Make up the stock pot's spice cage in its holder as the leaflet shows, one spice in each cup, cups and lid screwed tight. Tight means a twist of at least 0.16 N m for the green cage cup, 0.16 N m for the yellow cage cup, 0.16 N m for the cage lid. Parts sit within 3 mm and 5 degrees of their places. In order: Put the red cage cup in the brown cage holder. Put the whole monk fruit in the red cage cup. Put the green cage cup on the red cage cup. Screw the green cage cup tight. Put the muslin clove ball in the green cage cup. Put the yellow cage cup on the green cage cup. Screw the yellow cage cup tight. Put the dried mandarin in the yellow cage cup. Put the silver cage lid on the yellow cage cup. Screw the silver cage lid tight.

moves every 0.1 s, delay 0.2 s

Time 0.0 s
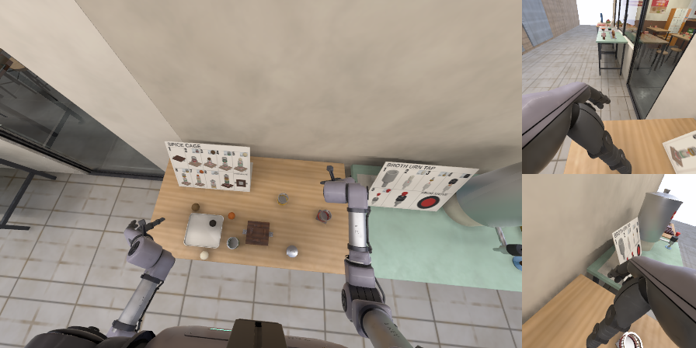C569 R582692317491592537599505511096t515488623i526605624m505606625r484606622l460602603e569650214 L382691273499582558598490515096t515512623i526395624m505394625r484394622l460398603e401631171

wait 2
Rr501490501l500498501
Rr504458494l505476507
Rr505437467l511447495
Rr503451447l512441467
Rr501479455l507464454
Rl501491467
Rr500500493l499502486
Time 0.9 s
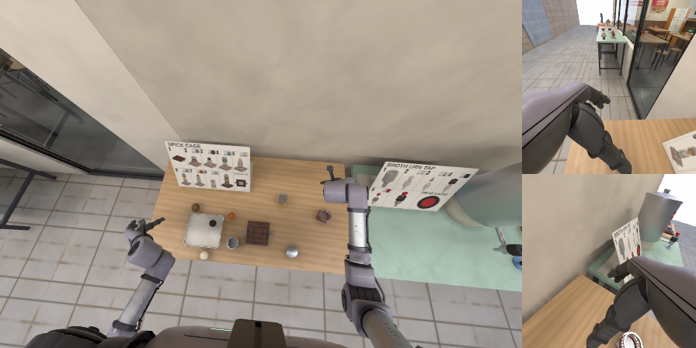C569 R582692317491592537599505511096t515488623i526605624m505606625r489540579l473539585e569650214 L382691273499582558598490515096t515512623i526395624m505394625r484394622l460398603e401631171

Rl500501494
R502500498503501499500t500504501i500497501m500496500
R505500496507502497500t500507501i499493501m500493500
R508502492512505495500t500509501i499490501m500490500
R512502490518508493500t500507500i499490500m500490500
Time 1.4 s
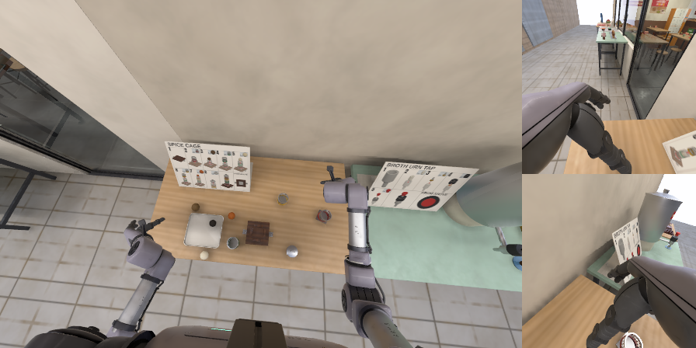C569 R583692317492591541599504510096t515490624i526604625m505604625r489540566l473538560e568650211 L382691273499582558598490515096t515512623i526395624m505394625r484394622l460398603e401631171

R514503488521508492500t500505500i500497500m500495500
R514503488521507492500t500505500i500497500m500495500
R514502489522505492500t500507501i500498500l500500499
R514502489521502492500t501521500i499490500m500490499r500501498l500500498
R516503489520499492500t500501500i500499500m500499500r500501500l500499500
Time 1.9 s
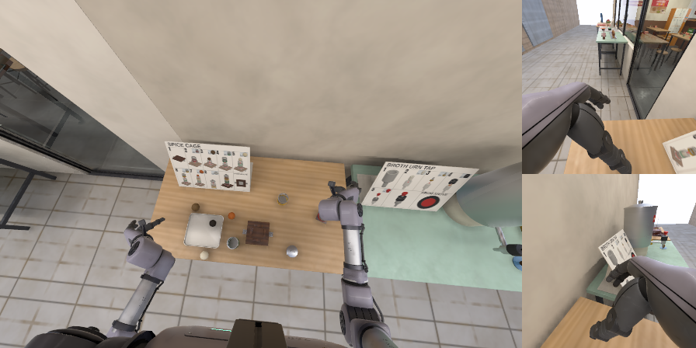C569 R590692312510572569599490496076t515501624i525592626m505592625r489540566l473538560e564651197 L382691273499582558598490515096t515512623i526395624m505394625r484394622l460398603e401631171

R516503490519495492500l500500501
R516503490516491493500r500500501
R517502489514487494500
R519501490511484495500
R519501491508481496500
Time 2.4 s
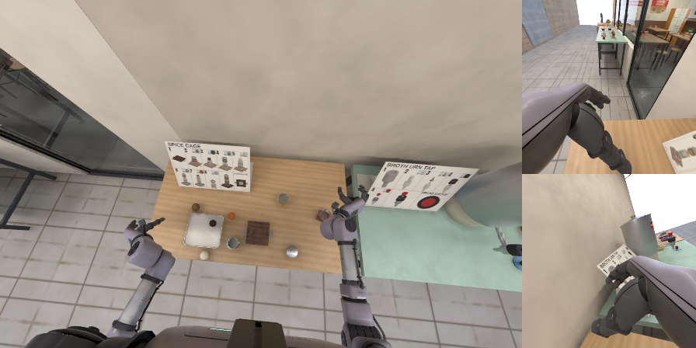C569 R598692308512545589598478498071t515504625i524590626m505590625r489541566l473538560e566650189 L382691273499582558598490515096t515512623i526395624m505394625r484394622l460398603e401631171

R519500491504479497500
R519499491500479498500
R518499492495480499500
R516499493492482500500
R516498494490483500500
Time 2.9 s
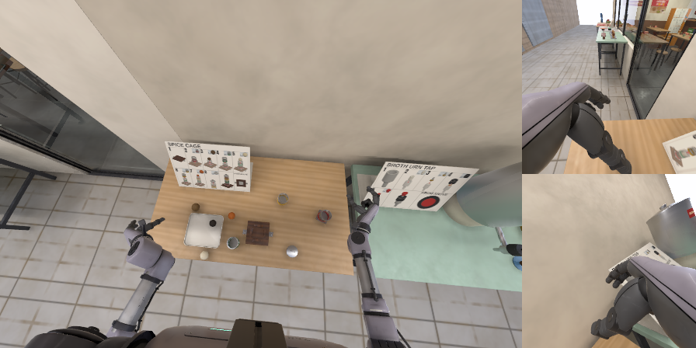C569 R608693302476536590589471535072t515503625i524591626m505590625r489540566l473538560e583643181 L382691273499582558598490515096t515512623i526395624m505394625r484394622l460398603e401631171

R517499494487485498500
R518498494485486496500e530481499
R517497494484488495500
R516499494482490495500
R517498494482494497500
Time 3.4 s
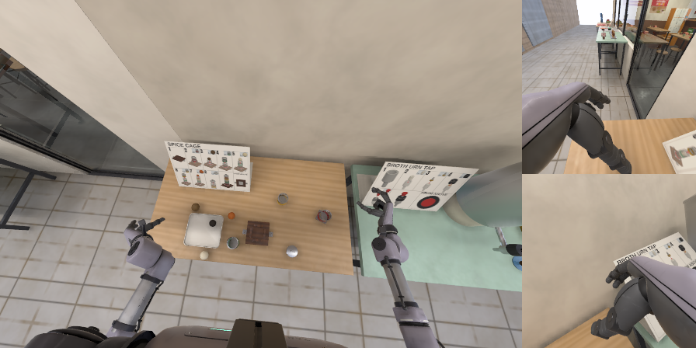C569 R615692299455554571575479563072t515503624i524591626m505590625r489540566l473538560e597635180 L382691273499582558598490515096t515512623i526395624m505394625r484394622l460398603e401631171

R516498493482499499500
R514499493483506500500
R514499493485513500500
R514500492488519500500
R514500491491524500500
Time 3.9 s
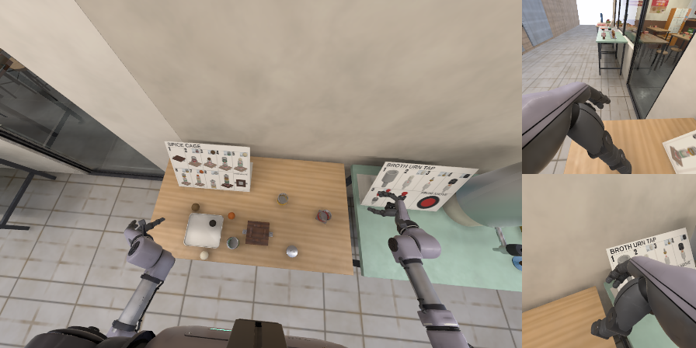C569 R625692293454577545572502569072t515503624i524591626m505590625r489540566l473538560e607628180 L382691273499582558598490515096t515512623i526395624m505394625r484394622l460398603e401631171

R513500490496529500500
R512500490501533499500
R511502490505536499500
R511502491510539498500
R510503491514541496500
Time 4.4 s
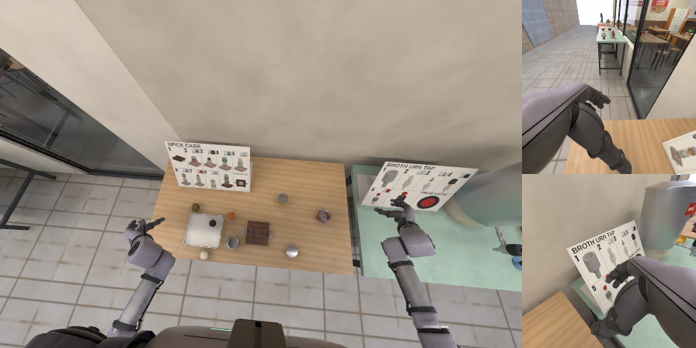C569 R633692288481581555597507523072t515503624i524591626m505590625r489540566l473538560e599634178 L382691273499582558598490515096t515512623i526395624m505394625r484394622l460398603e401631171

R508503491516539494500
R505503494514531493500
R503503497511521494500
R502502499506510496500
hold
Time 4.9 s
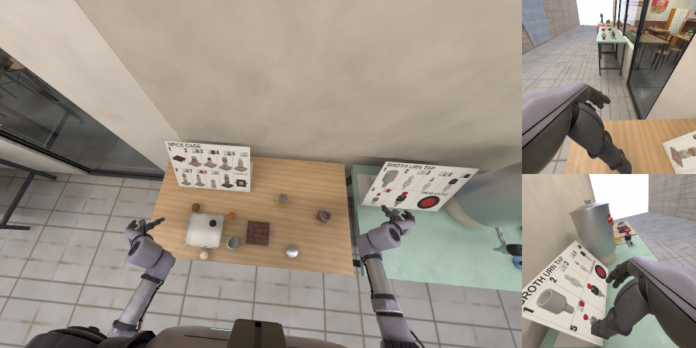C569 R640692284532564570591501458072t515503624i524591626m505590625r489540566l473538560e581645186 L382691273499582558598491515096t515512623i526395624m505394625r484394622l460398603e402631171

hold
hold
hold
hold
B499504500
B497513500
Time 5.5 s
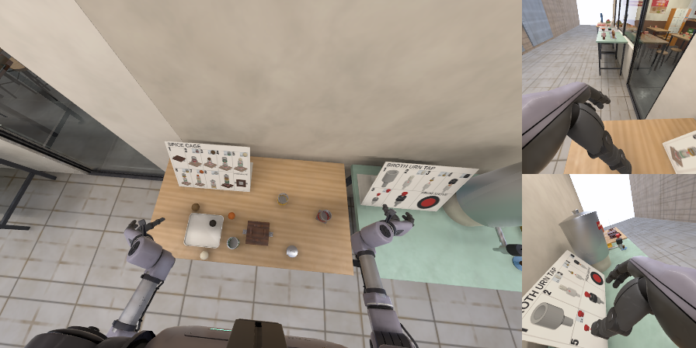C569 R641693284536561570589500454072t515503624i524591626m505590625r489540566l473538560e581645187 L382691273499582558598490515096t515512623i526395624m505394625r484394622l460398603e401631171

B493525500
B490537500
B488546500
B487554500
B485558500
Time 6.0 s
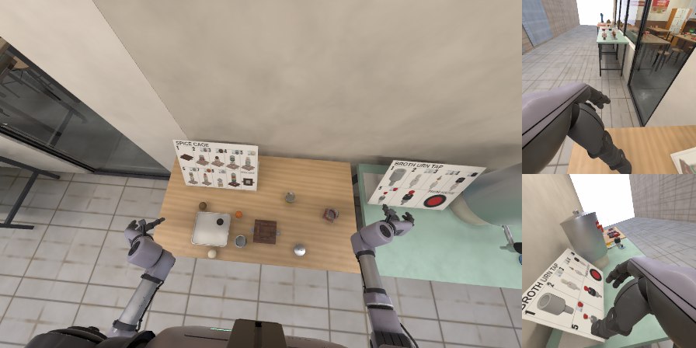C569 R637686281536561570589500454072t515503624i524591626m505590625r489540566l473538560e577639184 L378685271499582558598490515096t515512623i526395624m505394625r484394622l460398603e398625168

B484562500
B485561500
B485558500
B486552500
B488545500
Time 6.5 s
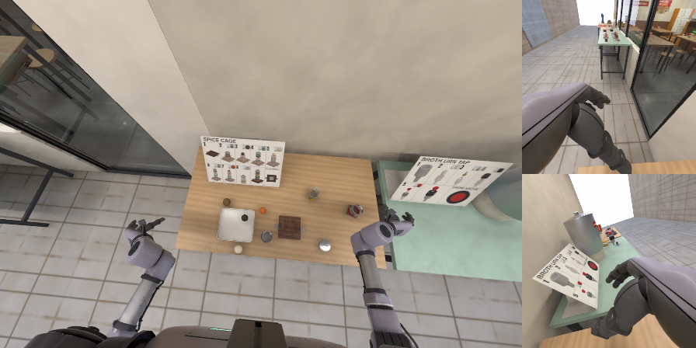C569 R637692280537561570589500454072t515503624i524591626m505590625r489540566l473538560e579645184 L377690271500582558599491514096t515512623i526395624m505394625r484394622l460398603e400630169

B491536500
B494526501
B497514501
hold
hold
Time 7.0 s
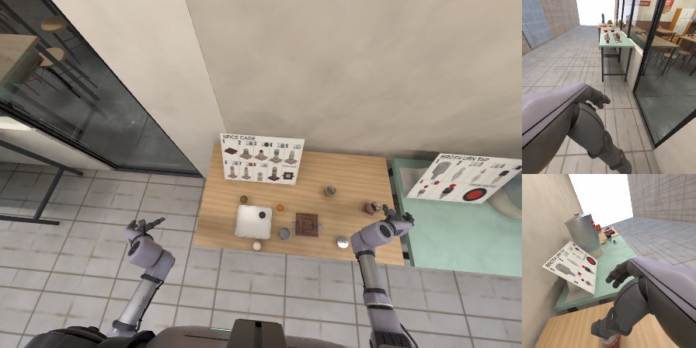C569 R641695284536561570589500454072t515503624i524591626m505590625r489540566l473538560e581647186 L381693273499582558598491515096t515512623i526395624m505394625r484394622l460398603e401633170

hold
hold
hold
hold
hold
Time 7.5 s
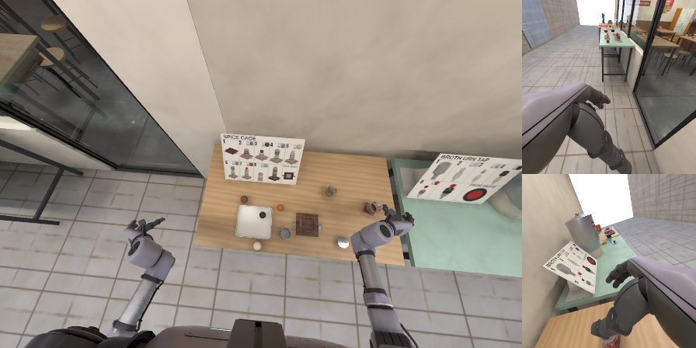C569 R642694284536561570589500454072t515503624i524591626m505590625r489540566l473538560e582647186 L383693273499582558598490515096t515512623i526395624m505394625r484394622l460398603e403633170

R500503500e500503500 L500503500e500503500
R500509500e500509500 L500509500e500509500
R500515500e500516500 L500515500e500515500
R500521500e500520500 L500520500e501520500
R500525500e499522501 L500525500e503523500
R500524500e499521501 L500525500e502522500
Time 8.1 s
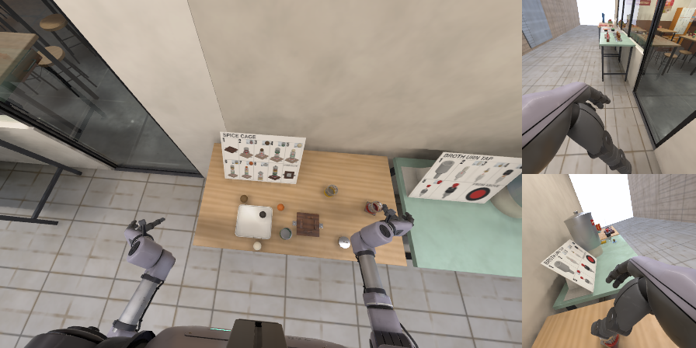C569 R643697279536561570589500454072t515503624i524591626m505590625r489540566l473538560e583650182 L384695268499582558598491515096t515512623i526395624m505394625r484394622l460398603e404635165

R500521500e500520500 L500522500e501521500
R500520500e500520500 L500519500e500520500
R500520500e500521500 L500520500e499520500
R500521500e500521500 L500521500e500521500
R500521500e500521500 L500521500e500521500
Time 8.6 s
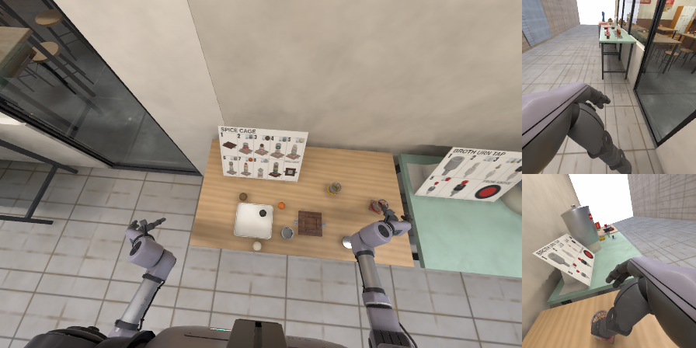C569 R643697283536561571589500455072t515503624i524591626m505590625r489540566l473538560e583649185 L384696270499582558598490516096t515512623i526395624m505394625r484394622l460398603e405635168

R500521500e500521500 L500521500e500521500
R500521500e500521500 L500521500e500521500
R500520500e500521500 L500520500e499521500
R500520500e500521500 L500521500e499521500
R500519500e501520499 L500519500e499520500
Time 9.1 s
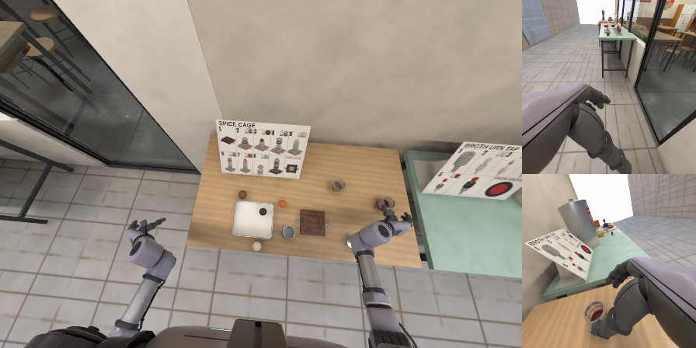C569 R642695280536561570589500454072t515503624i524591626m505590625r489540566l473538560e581647183 L383694269499582558598490515096t515512623i526395624m505394625r484394622l460398603e403633167

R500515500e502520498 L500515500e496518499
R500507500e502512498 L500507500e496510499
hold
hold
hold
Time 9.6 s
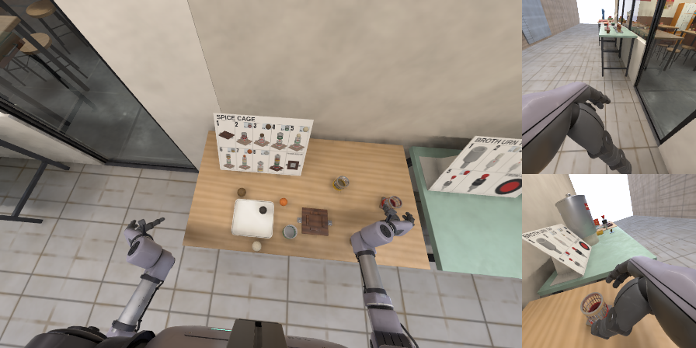C569 R645693279536561570589500454072t515503624i524591626m505590625r489540566l473538560e585646181 L386691268499582558598490515096t515512623i526395624m505394625r484394622l460398603e406631165

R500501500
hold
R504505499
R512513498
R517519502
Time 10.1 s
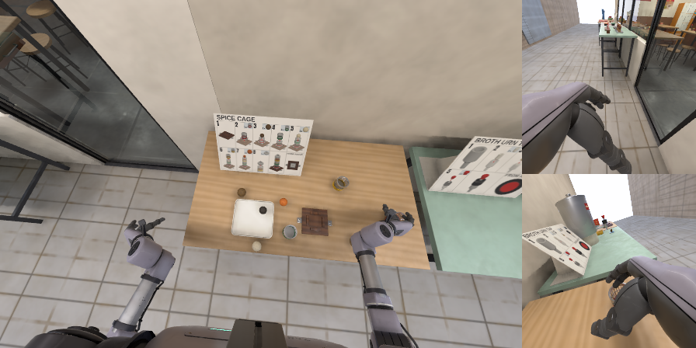C569 R646694278536561570589500454072t515503624i524591626m505590625r489540566l473538560e585646181 L386692268499582558598491515096t515512623i526395624m505394625r484394622l460398603e406631165

R518523510
R515522515
R511518516
R505520511r500500501
hold
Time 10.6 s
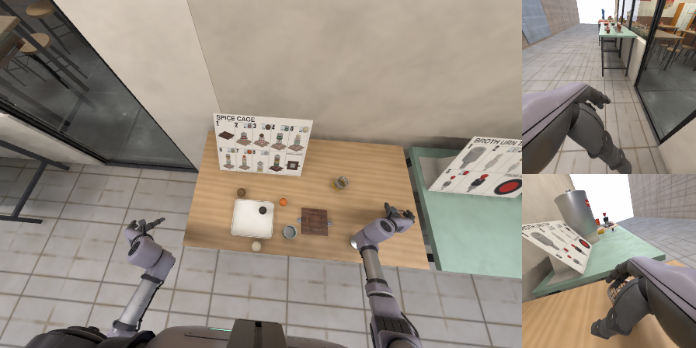C569 R655701284538562569589497454071t515503624i524591626m505589625r489540565l473538560e587647192 L386692268499582558598490515096t515512623i526395624m505394625r484394622l460398603e406632165

R498519502505500503500m500503501
hold
R497518501r500501502
R497513501m500504500
R497505501
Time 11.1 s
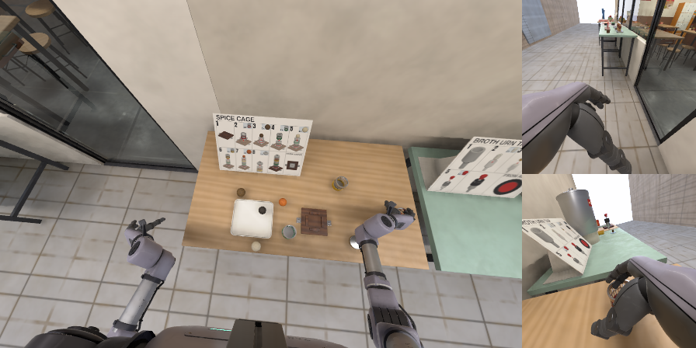C569 R655702285538565565588495454072t515503624i524591626m505589625r489539566l473538560e586647194 L386692268499582558598490515096t515512623i526395624m505394625r484394622l460398603e406632165

R498495501r500501501
R499485501r500501500
R500477496m500499500
R499478486r500500499
R496486475m500498500r500499499
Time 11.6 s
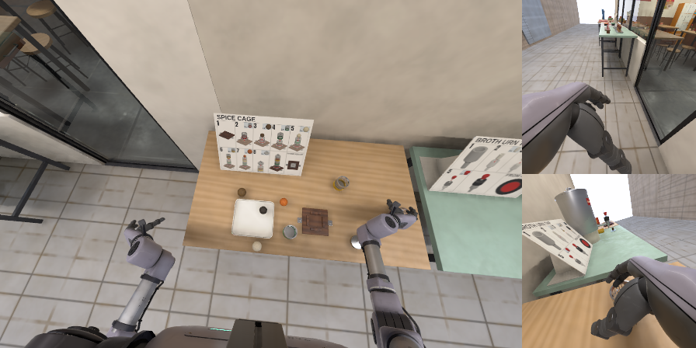C569 R655697285537562569589499454074t515503624i524591626m505592625r489541567l473538560e588646192 L386691268499582558598490515096t515512623i526395624m505394625r484394622l460398603e406631165

R494492467500500500500
R494496463
R495497464
R495498469
R496499477
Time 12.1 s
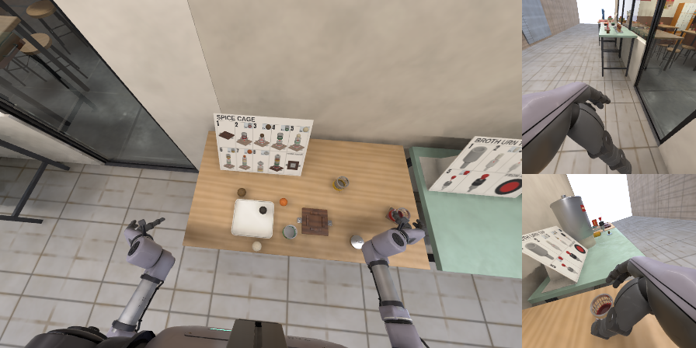C569 R652691267537562570589500454073t515503624i524591626m505591625r489540566l473538560e594639171 L386692268499582558598490515096t515512623i526395624m505394625r484394622l460398603e406631165

R498500486
R500500494
R500500497
R500500499499500501500
hold
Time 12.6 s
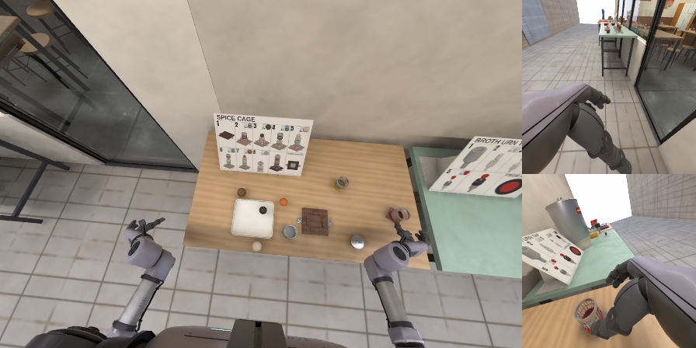C569 R651690260537562570589500454073t515503624i524591626m505591625r489540566l473538560e596635164 L386692268499582558598490515096t515512623i526395624m505394625r484394622l460398603e406631165

R500500501500500500500
hold
hold
R504507507
R508514515
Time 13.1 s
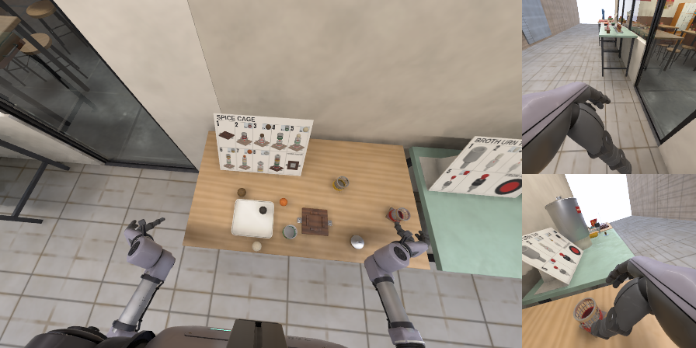C569 R651690260536562569589500454073t515503624i524591626m505591625r489540566l473538560e596635164 L386692268499582558598490515096t515512623i526395624m505394625r484394622l460398603e406631165

R511519522
R513522525
R513522524
R511520522
R508516517
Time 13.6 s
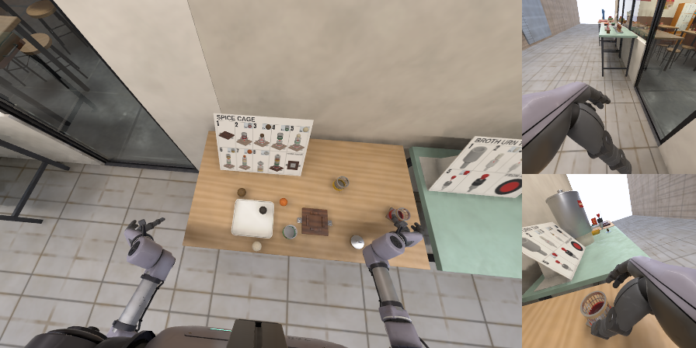C569 R657701271536562569589500454073t515503624i524591626m505591625r489540566l473538560e592643180 L386692268499582558598491515096t515512623i526395624m505394625r484394622l460398603e406632165

R507512513
R504506507
R501502502
hold
hold
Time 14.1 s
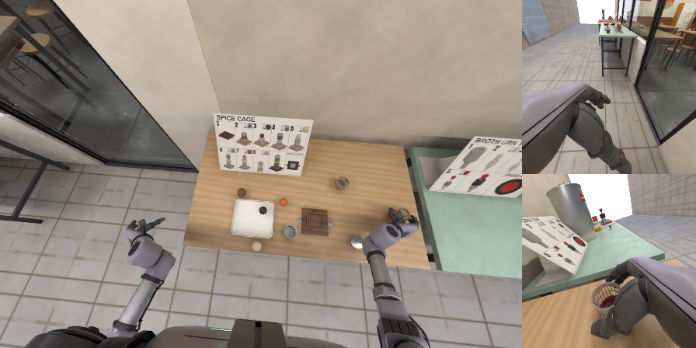C569 R660706277536562569589500454073t515503624i524591626m505591625r489540566l473538560e591645189 L386692268499582558598490515096t515512623i526395624m505394625r484394622l460398603e406632165

Rt500501500m500498500
Rt500505500i500497500m500495500
Rm500495500
Rt500505500i500497500m500495500
Rt500504500i500496500m500495500
Rt500504500m500495500
Rt500504500i500496500m500501500
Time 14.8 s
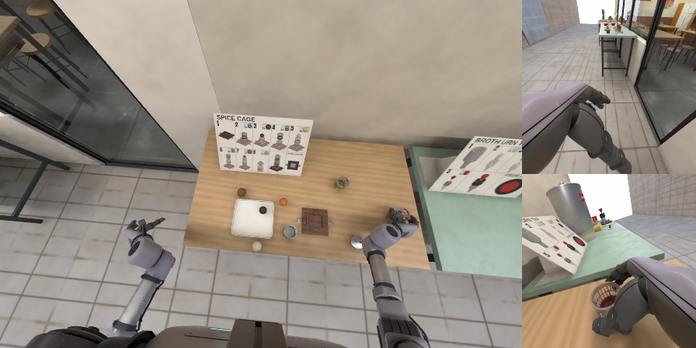C569 R660706277536562569589500454063t515508624i524588626m505585625r489540566l473538560e591645189 L386692268499582558598490515096t515512623i526395624m505394625r484394622l460398603e406632165

Rt500504500i500496500m500502500
Rt500504500i500496500
Rt500499500i500496500
Rt499500500i500500499m500499500
Rt500507499i500498499m500496499r500500499l500500499
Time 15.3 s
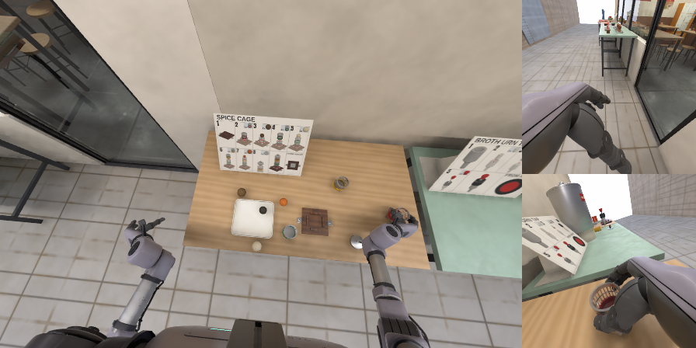C569 R660706277536562569589500454056t515512624i524582625m505584625r489540566l473538560e591645189 L386692268499582558598490515096t515512623i526395624m505394625r484394622l460398603e406632165

Rt501514499i500494500m500493499r500500497l500500497
Rt501518498i499491500m500492499
R500498500t501516498r500500497l500500497
R498489500500499500500t501517498i499490499m500491499r500500497l500500498
R494480502499496500500t502517497r500500497l500500498
R483478506498488501500m500491498r500500497l500500498
R472480509497480501500t503518497r500501497l500501498
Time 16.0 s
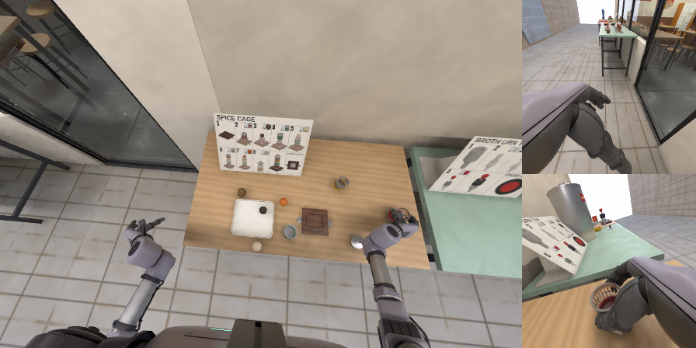C569 R659703277535563570589500455052t514515624i524580626m505582625r489540561l473538556e592644186 L386692268499582558598490515096t515512623i526395624m505394625r484394622l460398603e406631165

R472486508497481501500
R479491507498486501500r500501498l500501498
R489494505499492500500
hold
Rr500501499l500501499
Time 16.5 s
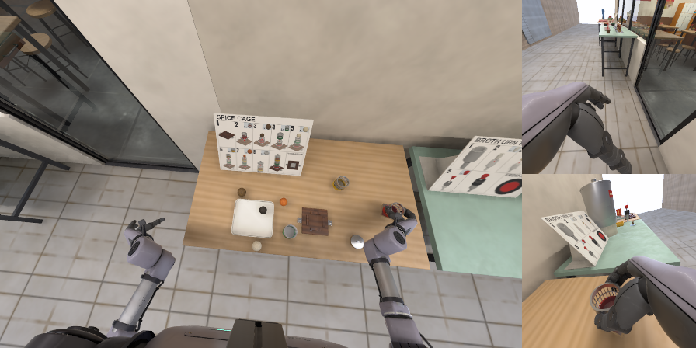C569 R646695281514566573598500481051t515514624i524580625m505581625r488541558l473539553e594641177 L386692268499582558598490515096t515512623i526395624m505394625r484394622l460398603e406631165

R500500500
hold
hold
hold
R501500500
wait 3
B498502501
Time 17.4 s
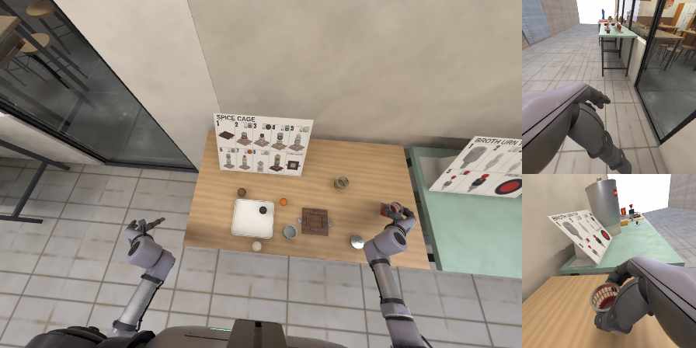C569 R646695282513566573598500482051t515514624i524580625m505581625r488542556l472540551e594641176 L386692268499582558598490515096t515512623i526395624m505394625r484394622l460398603e406632165

B493508506
B486518512
B478527518
B471535523
B465541528
B462545531
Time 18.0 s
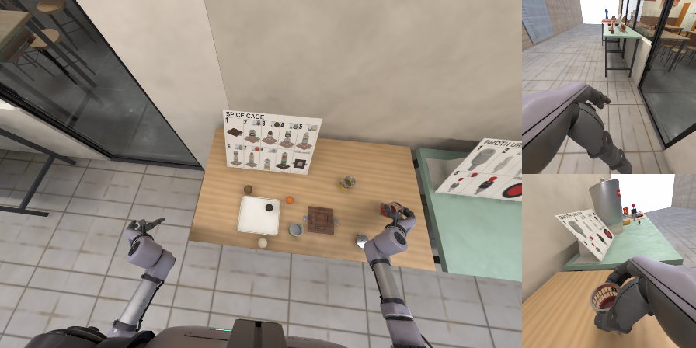C568 R640693288512566574599500484051t515514624i524580625m505581625r488542556l472540551e588639180 L380689268498582558598490517096t515512623i526395624m505394625r484394622l460398603e400629163

B460548533
B459549533
B460547532
B463544530
B467540527
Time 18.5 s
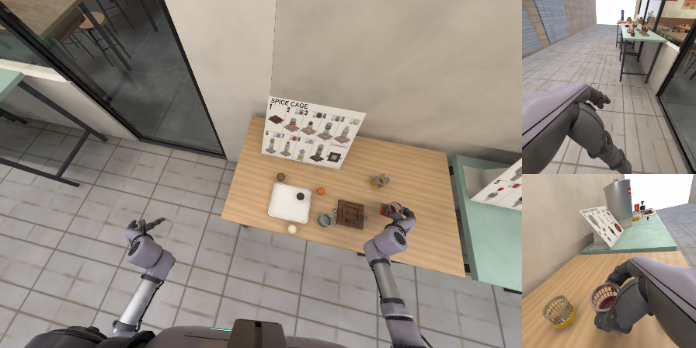C569 R637691287511567574599500486051t515514624i524580625m505581625r488542556l472540551e586636179 L377687264497582558598491518096t515512623i526395624m505394625r484394622l460398603e399627159

B472533523
B479525517
B486517511
B494507505
hold
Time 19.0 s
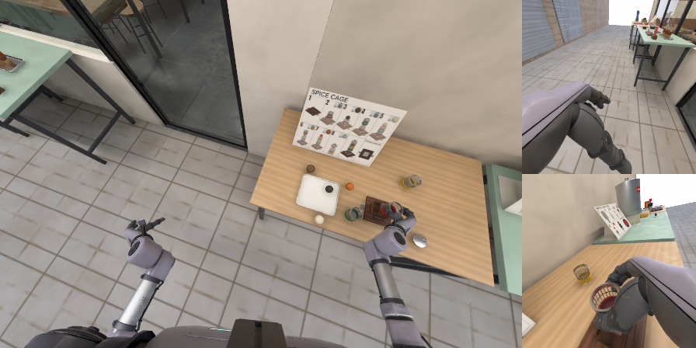C569 R643693286512567574599500484051t515514624i524580625m505581625r488542556l472540551e592639180 L383689267498582558598491517096t515512623i526395624m505394625r484394622l460398603e405629164

hold
hold
hold
hold
hold
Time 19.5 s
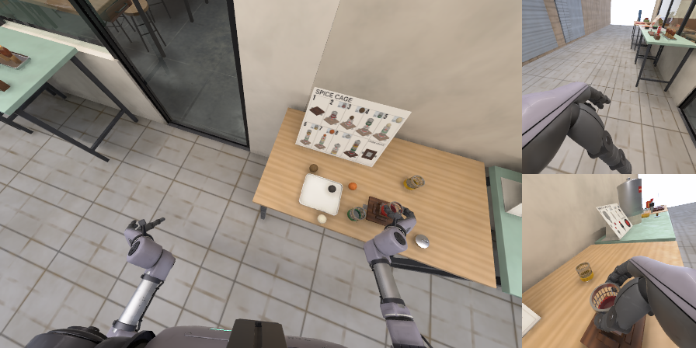C568 R639697289513566574599500483051t515514624i524580625m505581625r488542556l472540551e588643184 L379694273499582558598490516096t515512623i526395624m505394625r484394622l460398603e400633170

R500507501501499500500
R499514501503498500500
R498514501
R499512500501499500500
R500510500
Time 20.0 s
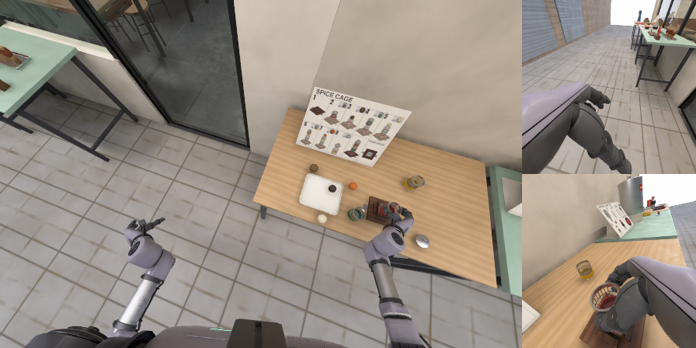C568 R639701290511565575599500485051t515514624i524580625m505581625r488542556l472540551e587644185 L379694273498582558598491516096t515512623i526395624m505394625r484394622l460398603e400633170

R500508500
R499506499
hold
hold
hold
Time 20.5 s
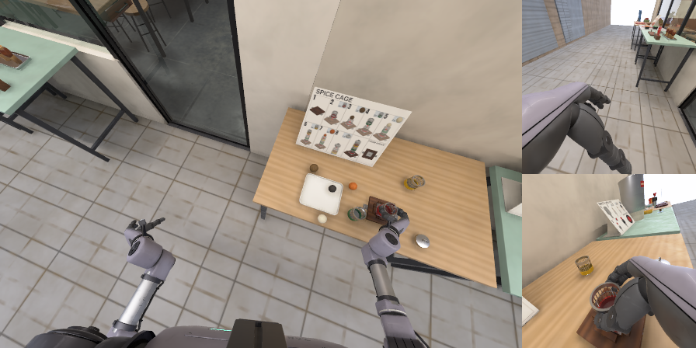C568 R639705290511564576599500486051t515515624i524581625m505582625r488542556l472540551e586645187 L379694273499582558598490516096t515512623i526395624m505394625r484394622l460398603e400633170

Rt501509499i500495499m500495499
Rt500499500i500499500m500499500
Ri500501500m500501500
R500499500
Rt500499500i500501500m500501500
R500497500i500501500m500501500
R500488500t500495500i500505500m500505500
R499478500500499500500t500494500m500505500r500499504l500499504
R493468503500497500500m500503500r500499505l501498505
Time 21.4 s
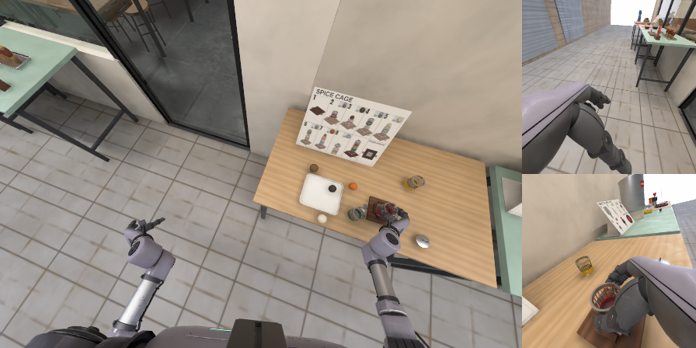C568 R639704290511564576599500486057t515512624i524583625m505584625r488542556l472540551e587644185 L379694273499582558598490516096t515512623i526395624m505394625r484394622l460398603e400633170

R485463509500495500500r500499505l501498506
R471473517499494500500m500499500r500499505l500499504
R458489524499494500500r500499504
R451503528500494500500i500499500m500499500r500499503l500500501
R451510529500494500500l500500501
